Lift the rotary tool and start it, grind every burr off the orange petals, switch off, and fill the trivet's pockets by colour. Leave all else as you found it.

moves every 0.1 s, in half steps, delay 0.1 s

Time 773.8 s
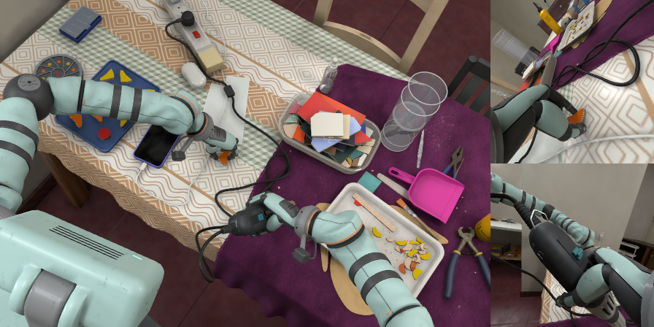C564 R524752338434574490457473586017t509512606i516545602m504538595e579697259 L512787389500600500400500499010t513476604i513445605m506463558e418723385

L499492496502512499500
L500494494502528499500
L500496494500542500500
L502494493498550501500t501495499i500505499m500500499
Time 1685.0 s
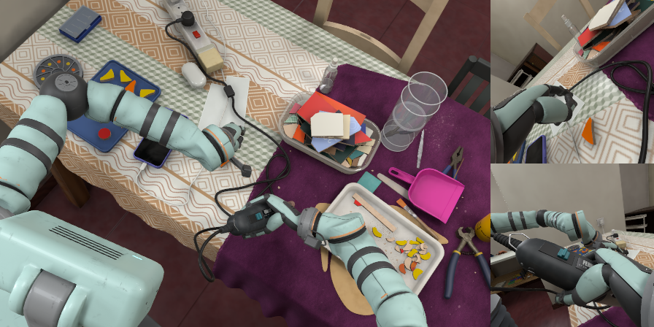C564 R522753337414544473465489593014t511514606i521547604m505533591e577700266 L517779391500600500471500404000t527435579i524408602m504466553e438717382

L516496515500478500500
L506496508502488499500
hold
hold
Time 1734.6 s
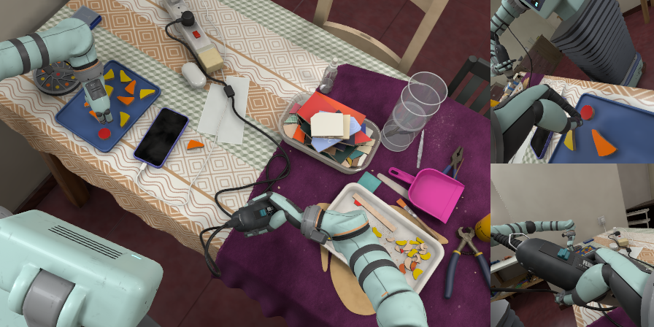C564 R522750336412537470464492593014t511514606i521547604m505533591e576700266 L441779408500600500448500586000t513465604i515456606m505463557e385712379

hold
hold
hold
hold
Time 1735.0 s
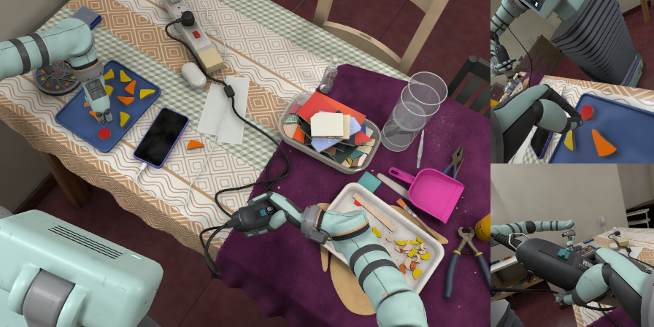C564 R522750336412537470464492593014t511514606i521547604m505533591e576700266 L441779408500600500448500586000t513465604i515456606m505463557e385712379

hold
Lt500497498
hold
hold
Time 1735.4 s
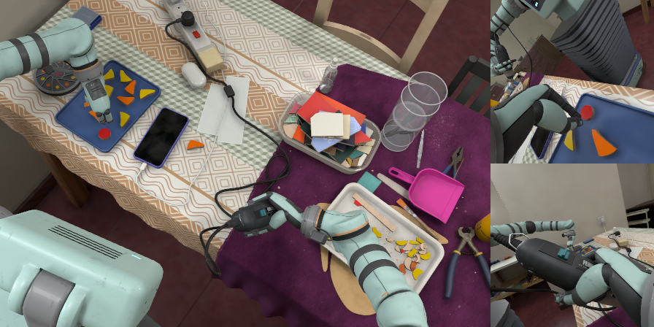C564 R522750336412537470464492593014t511514606i521547604m505533591e576700266 L441779408500600500448500586000t513466604i515456606m505463557e385712379

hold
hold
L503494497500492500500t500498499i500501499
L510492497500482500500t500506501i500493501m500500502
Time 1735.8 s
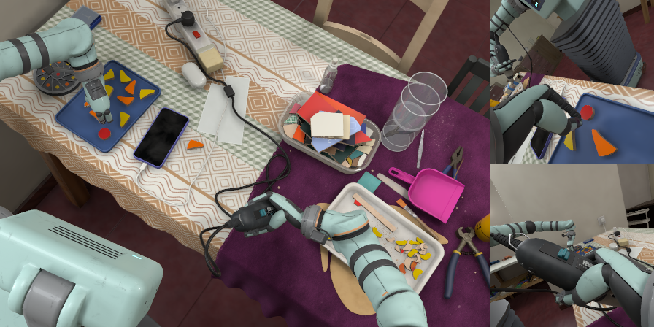C564 R522750336412537470464492593014t511514606i521547604m505533591e576700266 L441779408500600500448500586000t512466603i515457606m505463557e385712379

L520490496500470500500t500514501i499484501m500500504
L529488497502458499500t500516500i498483500m500500505
L535488494502450499500t500511500i498489500
L537486495500448500500t500505500
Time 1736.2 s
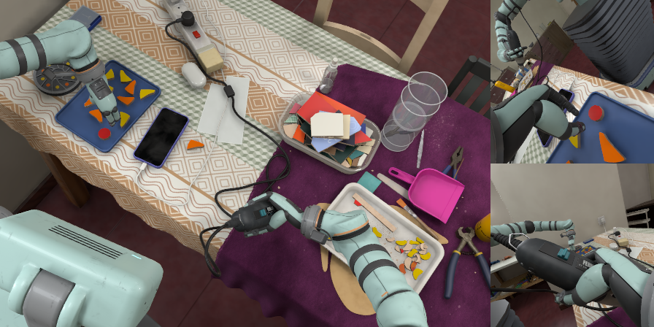C564 R522750336412537470464492593014t511514606i521547604m505533591e576700266 L446778408500600500431500572010t512477604i514444606m505463561e383710378

L536486496500446500500
L536486496502446499500
L537486495502446499500t500499500
L536486496502446499500
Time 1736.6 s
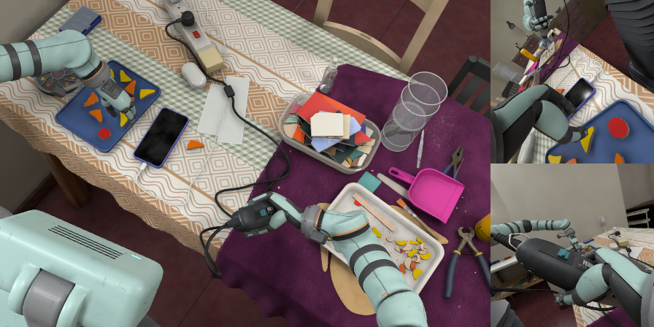C564 R522750336412537470464492593014t511514606i521547604m505533591e576700266 L454776408499600500408499539018t512482604i513439606m505463563e379707376

L536486496502446499500e503478500
L537486495500446500500
L539486496500446500500
L536486496502448499500
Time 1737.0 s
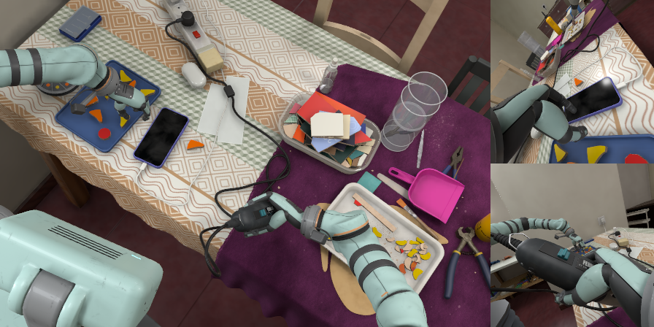C564 R522750336412537470464492593014t511514606i521547604m505533591e576700266 L462774407499600500400499498017t512481604i513439606m505463563e379702376

L536486496502448499500t500499500
L537486495500446500500
L536486496500448500500
L533488496502452499500
